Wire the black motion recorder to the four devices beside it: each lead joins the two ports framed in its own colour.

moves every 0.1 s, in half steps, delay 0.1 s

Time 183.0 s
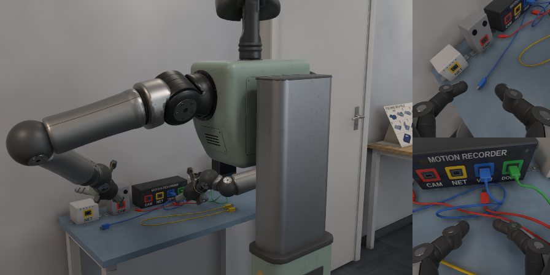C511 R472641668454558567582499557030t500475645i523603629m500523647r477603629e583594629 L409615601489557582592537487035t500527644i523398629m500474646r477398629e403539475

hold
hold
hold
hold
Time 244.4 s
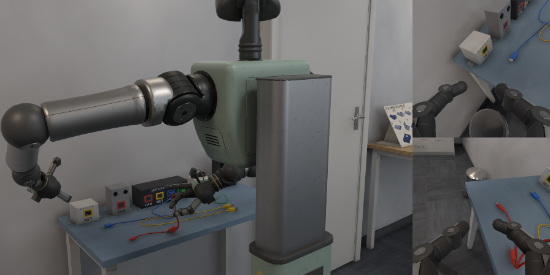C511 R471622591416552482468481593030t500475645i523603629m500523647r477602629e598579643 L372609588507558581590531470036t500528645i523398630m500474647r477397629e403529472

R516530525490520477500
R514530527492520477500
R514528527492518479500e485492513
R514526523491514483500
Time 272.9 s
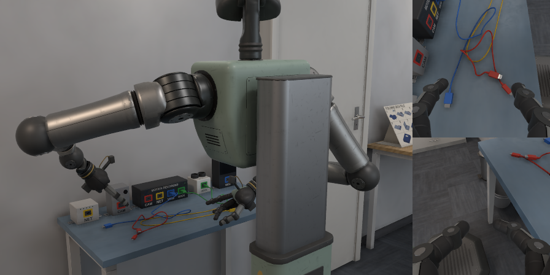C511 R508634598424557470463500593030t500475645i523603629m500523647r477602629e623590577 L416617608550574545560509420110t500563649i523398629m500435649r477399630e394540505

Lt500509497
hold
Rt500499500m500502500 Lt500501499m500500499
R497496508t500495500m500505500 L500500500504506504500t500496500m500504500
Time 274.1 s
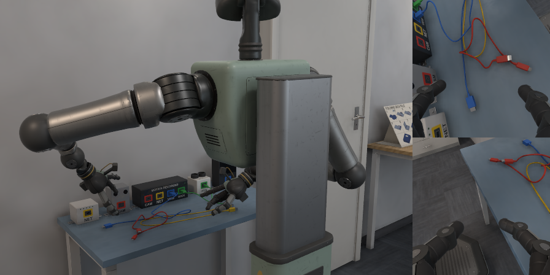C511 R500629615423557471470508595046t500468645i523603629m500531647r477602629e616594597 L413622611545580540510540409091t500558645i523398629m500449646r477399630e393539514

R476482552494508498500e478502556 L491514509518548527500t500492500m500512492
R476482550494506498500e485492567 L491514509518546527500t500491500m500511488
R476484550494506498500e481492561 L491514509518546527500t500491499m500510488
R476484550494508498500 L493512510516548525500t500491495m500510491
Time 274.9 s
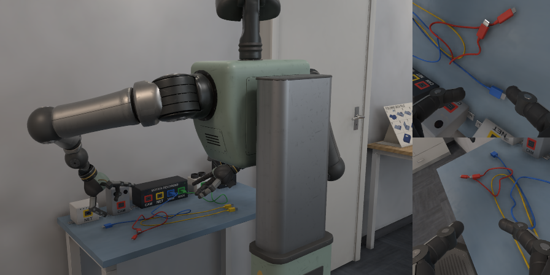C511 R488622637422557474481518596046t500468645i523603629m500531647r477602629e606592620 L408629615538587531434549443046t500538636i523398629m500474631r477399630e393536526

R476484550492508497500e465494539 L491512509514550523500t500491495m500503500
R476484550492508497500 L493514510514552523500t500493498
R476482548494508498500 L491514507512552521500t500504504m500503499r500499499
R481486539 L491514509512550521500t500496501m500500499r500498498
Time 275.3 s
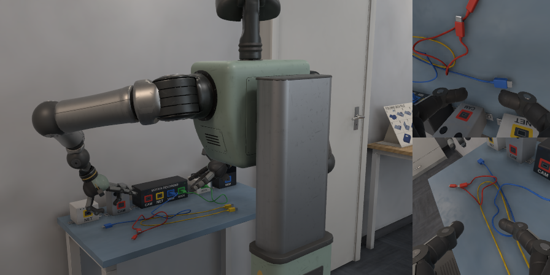C511 R483619649422557475486524596046t500468645i523603629m500531647r477602629e599590628 L406633618535590526411541478034t500528628i523398629m500476631r477399630e394534533

R488490525498504500500 L491514509512552521500m500499500
R495494512498502500500 L491514507511552519500t500495498m500499500
L493512510511554519500
L493514510511552519500
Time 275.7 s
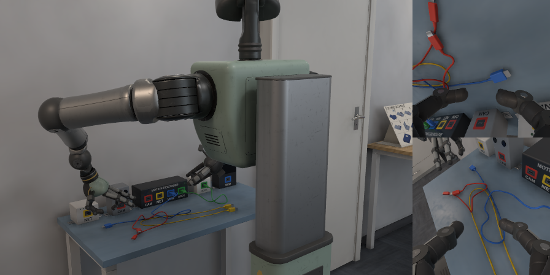C511 R480617654421557475489526596046t500468645i523603629m500531647r477602629e596590631 L404636620531593521405528517032t500526630i523398629m500477630r477399631e396532541

L491514509511552517500
L491514509511554517500
L493514510509554517500
L493514508507552515500
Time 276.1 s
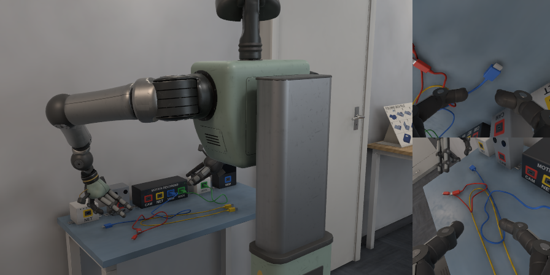C511 R481617654421557475489526596046t500468645i523603629m500531647r477602629e596590631 L402640622527595517418513555031t500526629i523398629m500477630r477399631e399530548

L493514508507548513500
L494524506505536510500
L498532502504522506500
L500530498
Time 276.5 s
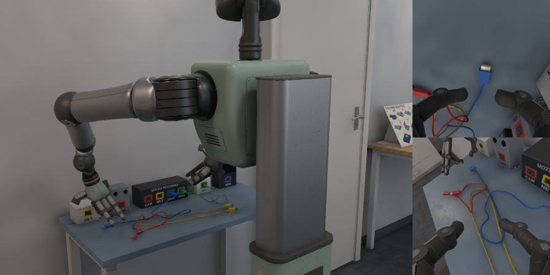C511 R481617654421557475489526596046t500468645i523603629m500531647r477602629e596590631 L400644624523596513438505578031t500526629i523398629m500477630r477399631e402532555

L500520498
L502512498
hold
hold
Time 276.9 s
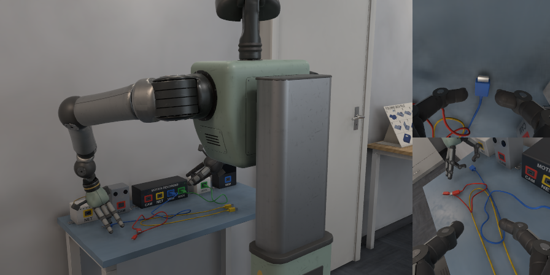C511 R481617654421557475489526596046t500468645i523603629m500531647r477602629e597590631 L400649624523596513440504580031t500526629i523398629m500477630r477399631e403534555

hold
L498506498
L498514498
L500516498
L500516498502500502500
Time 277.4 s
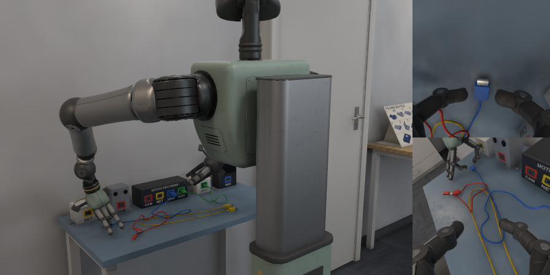C511 R481617654421557475489526596046t500468645i523603629m500531647r477602629e596590631 L400651624523596513440504580031t500526629i523398629m500477630r477399631e404536556

L502512498
L502508498
L500502498500500500500
Li500501501
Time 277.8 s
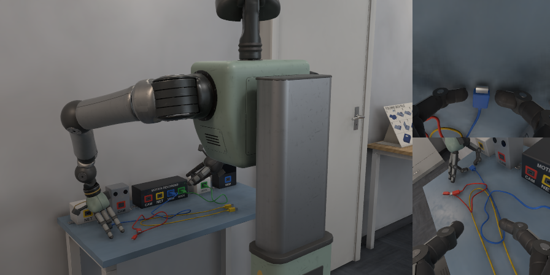C511 R481617654421557475489526596046t500468645i523603629m500531647r477602629e596590631 L400653624522597513440503580031t500525628i523397628m500477630r477399631e404537556

hold
hold
Lt500498501i500500501m500503501r500498498
Lt500496501m500505501
Lm500505500
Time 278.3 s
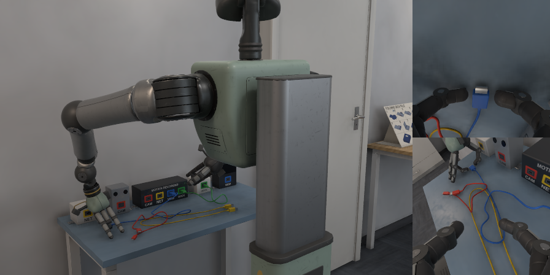C511 R481617654421557475489526596046t500468645i523603629m500531647r477602629e596590631 L399653624522597513440503580027t500523629i523397629m500479631r477399631e404537557

Lt500496501m500505500r500498498
Lt500497500m500505500
Lm500505500
Lt500497500m500505500
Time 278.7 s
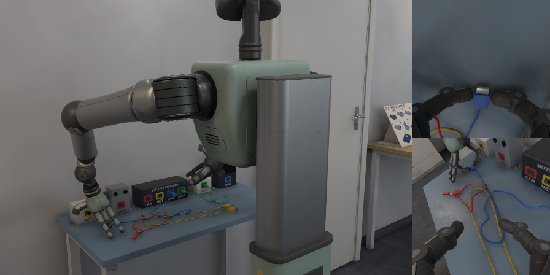C511 R481617654421557475489526596046t500468645i523603629m500531647r477602629e596590631 L399653624522597513440503580017t500520629i523397629m500484631r477400631e404537557

Lt500501500m500502499r500498498
Lt500497498i500503503m500507496r500500499
Lt500494496i500506505m500513492r500503503
L502500498t500492496m500514492r500506504
Lt500491496i500507506m500514493r500506505
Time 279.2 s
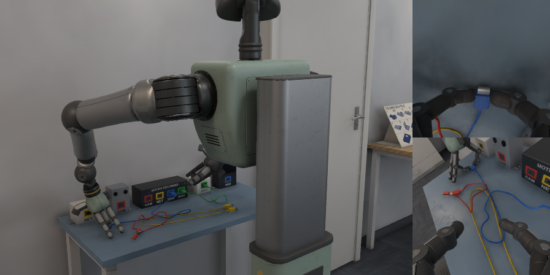C511 R481617654421557475489526596046t500468645i523603629m500531647r477602629e596590631 L400653624523597513440504580015t500519628i523398630m500487630r477404635e404537557

Li500506505r500506505
Li500506505r500507504
Li500506505r500504503
hold
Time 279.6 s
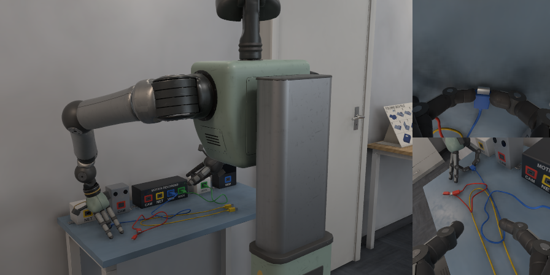C511 R481617654421557475489526596046t500468645i523603629m500531647r477602629e596590631 L400653624523597512440504580014t500519628i523399631m500487630r477413641e404537557

hold
hold
L500496500
L500490498
L500478498i500507505e494478496
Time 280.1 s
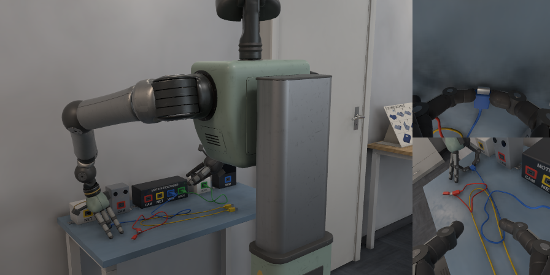C511 R481617654421557475489526596046t500468645i523603629m500531647r477602629e596590631 L400653624523597512440504580014t500519628i523400632m500487630r477411640e404536557

L500462498t500493497i500506505m500512494e491472491
L502446502500502500500t500496498i500507505m500508496r500501500e492468497
L507434509496508498500t500497499i500507504m500506497
L514426523494518498500i500506504
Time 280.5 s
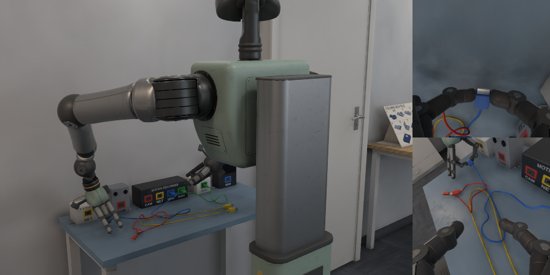C511 R481617654421557475489526596046t500468645i523603629m500531647r477602629e596590631 L400644624523597512441504581015t500519628i523408638m500486630r477412641e402529556

L525428538488528495500i500506504r500504502
L534436549484534495500i500507504m500507497r500506503
L546444556486534495500t500496498i500504502
L560454553488528495500i500501500r500505502e589504595
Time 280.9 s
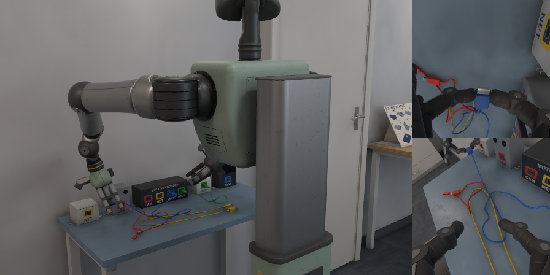C511 R480617654421557475489526596046t500468645i523603629m500531647r477602629e596590631 L405630633527596499459513590015t500519628i523416643m500486631r477417643e414522573

L569466545490522495500i500501500r500504502e588510577
R498498494 L578480536492516497500i500503501m500508496r500504502e576508560
R494500494 L580488530496512500500t500496499i500504502m500507497
R489502489 L583498520496510498500i500504502
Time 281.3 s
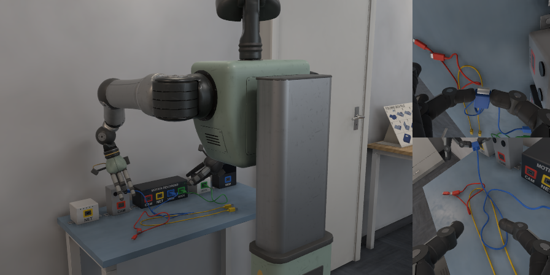C511 R480617654421557475489526596046t500468645i523603629m500531647r477602629e596590630 L420623643529595488474520594015t500519628i523419644m500486631r477421645e428522586

R483504487 L584506508496508498500
R479506484 L584512500496508498500
R479506482 L583516492498508498500
R479506482 L581520488498510498500
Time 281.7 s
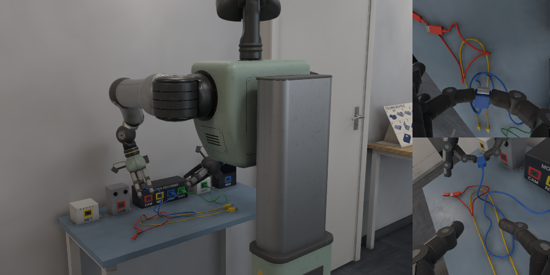C511 R477619651421557475488526596046t500468645i523603629m500531647r477602629e593591629 L439625646529594484481523595015t500519629i523422645m500486631r477422645e433523589

R479506484 L575520484496510498500
R479508484 L569520483496508498500
R481512485 L557518484498506498500
R485514489 L541512487
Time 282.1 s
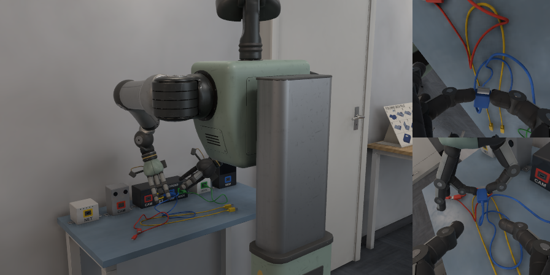C511 R472621648421557475489526596046t500468645i523603629m500531647r477602629e590593628 L454630643529593479487525596015t500519629i523422645m500486631r477422645e436525590

R489510491 L525506490500502500500
R492506493 L513502493500502500500
L506500494
R500500498
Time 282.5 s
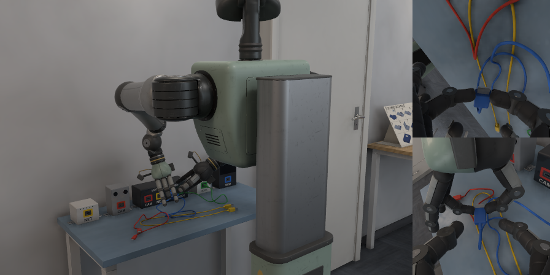C511 R470623647421557475489526596046t500468645i523603629m500531647r477602629e589594628 L459632642529593479489525596015t500519629i523422645m500486631r477422645e436526590

hold
hold
hold
L498498496
R498498494 L498498494
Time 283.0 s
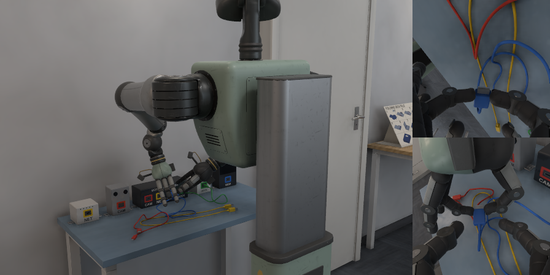C511 R470623647421557475489526596046t500468645i523603629m500531647r477602629e589594628 L459632642529593479489526596015t500519629i523422645m500486631r477422645e436526590

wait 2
R500498498
hold
R498500498t500502500m500498500
R495508492502502500500t500505500m500495500
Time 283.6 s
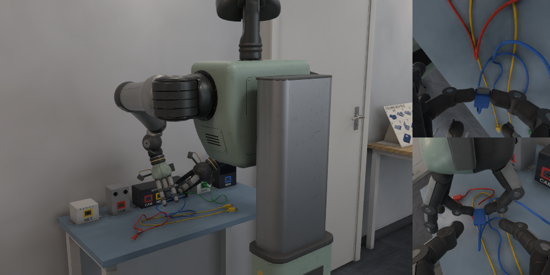C511 R470623647421557475489526596045t500468645i523603629m500531647r477602629e589594627 L459632642529593479489526596015t500519629i523422645m500486631r477422645e436526590

R491516487504504500500t500509500m500491500
R487522485504506500500t500511500m500489500
R485520487t500512500m500488500
R489516489t500512500m500488500
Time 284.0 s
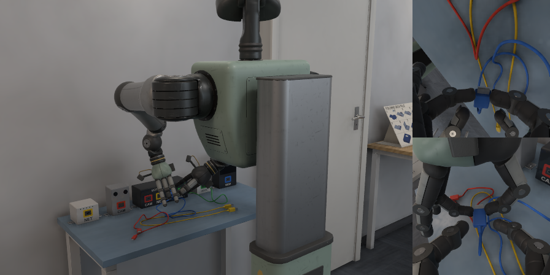C511 R467628645421557479491524597025t500478645i523603629m500520647r477602629e588596624 L459632641529593479489526596015t500519629i523422645m500486631r477422645e436526590

R492510493t500506498i500499501m500492497r500499501
R494504498t500517493i500495504m500476488r500497503
Rt500528484i500494505m500459473r500495504
Rt500536477i500494505m500452462r500494505
